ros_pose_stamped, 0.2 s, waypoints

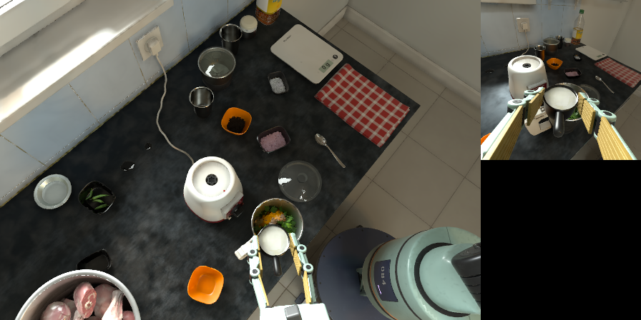R 543 -75 207, 5 -84 -55, -100 -5 -1, 72. Base. Camera 654 7 966, -5 -36 -93, -100 3 4
pose: {position: {x: 0.5429, y: -0.0753, z: 0.2071}, orientation: {x: 0.636, y: -0.608, z: 0.348, w: 0.324}}
gripper: {position: 0.0722}
base: {forward: 0.0000, left: 0.0000, turn_left: 0.000}

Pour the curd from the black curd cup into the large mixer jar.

pose: {position: {x: 0.5241, y: -0.0721, z: 0.2051}, orientation: {x: 0.626, y: -0.622, z: 0.334, w: 0.330}}
gripper: {position: 0.0646}
